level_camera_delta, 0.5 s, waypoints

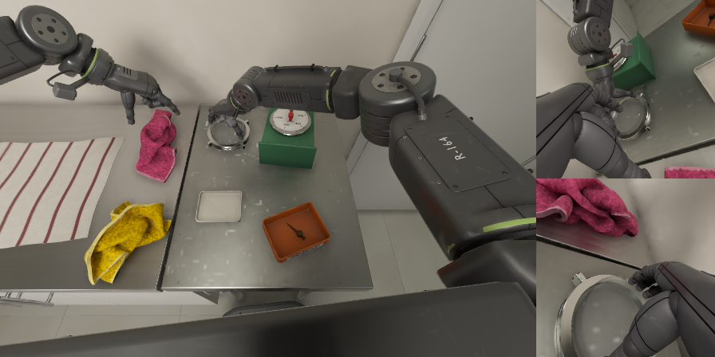R -121 505 495, -1 100 1, -82 -1 57, 81, tips 13 -14 101, 18 94 101, 3 95 102, -10 93 101, -24 89 85. L -252 370 403, 0 100 0, -95 0 -30, 61, tips 13 11 103, 13 -89 104, 5 -36 63, -8 -34 56, -18 -33 50. Base. Head -6 57. Camera 547, 0 84 54, 100 0 0

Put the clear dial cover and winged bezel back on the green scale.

R501478500t499510502i499490504m500493502r501495501 L500500500500500500499t500499500i500499500m500500500r500500500l500500500 B500500500
